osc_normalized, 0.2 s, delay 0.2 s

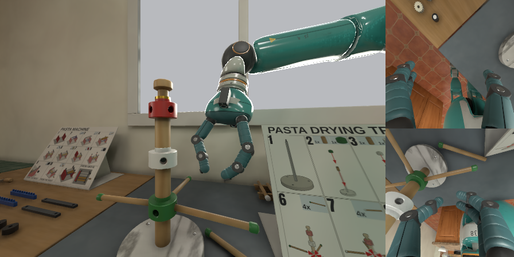R 359 -197 188, -9 34 -94, -85 -52 -11, 24, tips 0 -21 146, 12 20 147, -12 20 147. L 418 178 189, -1 -1 -100, 0 -100 1, 126, tips 0 75 145, 12 -74 147, -12 -74 147. Base. Head -31 0. Camera 185 -46 256, 86 -51 0, -51 -86 0

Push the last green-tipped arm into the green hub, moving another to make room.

[0.076, -0.033, -0.082, -0.076, 0.295, -0.481, 0.62, 0.000, 0.000, 0.000, 0.000, 0.000, 0.000, 0.000, 0.000, 0.000, 0.000, 0.000, 0.000, 0.000, 0.000, 0.000, -1.00, 0.000, 0.000, 0.000, 0.000, 0.000, 0.000, 0.000, 0.000, 0.000, 0.000, 0.000, 0.000, 0.000, 0.000]
